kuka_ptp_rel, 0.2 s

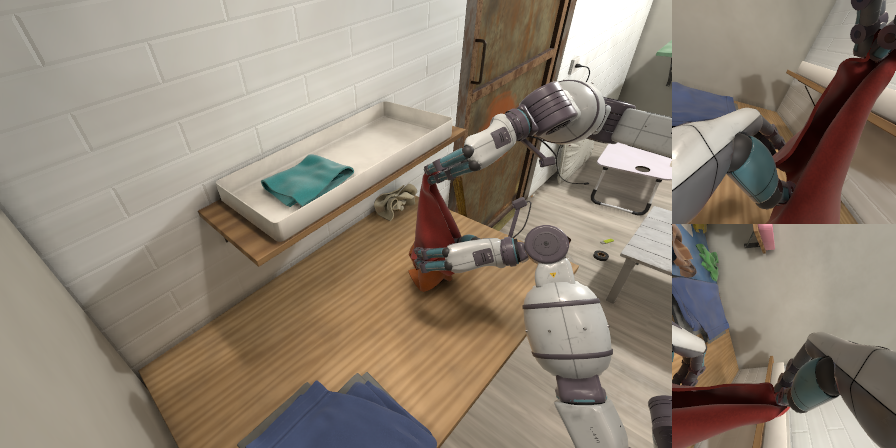R joints 111 50 -61 119 51 -49 -12, 794 -75 415, 83 0 -55, 20 93 30, 0, tips 20 50 154, 30 62 155, 7 62 154. L joints 68 10 -47 115 -23 -90 117, 791 -70 200, 75 -46 -48, -56 -82 -8, 46, tips 21 -25 153, 30 -91 155, 6 -92 154. Torso joints 374. Base. Camera 689 638 844, 36 -71 -61, -92 -37 -11

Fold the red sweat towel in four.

L: PTP_REL {A1 -0.37, A2 0.37, A3 0.02, A4 0.33, A5 -0.46, A6 0.64, A7 0.38}
L: GRIP(56.0)
L: SET_thumb({thumb_x -0.1, thumb_y 7.4, thumb_z 0.0})
L: SET_index({index_x 0.0, index_y -6.3, index_z 0.0})
L: SET_middle({middle_x 0.0, middle_y -6.2, middle_z 0.0})
